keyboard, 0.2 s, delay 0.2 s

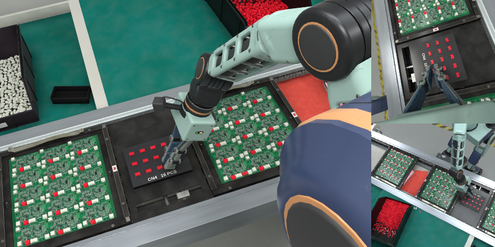R -85 831 551, -40 91 -13, -30 0 95, 8. Base. Camera 898, -4 78 62, 100 6 0

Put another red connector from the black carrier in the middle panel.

> d16 r5 s1 x3
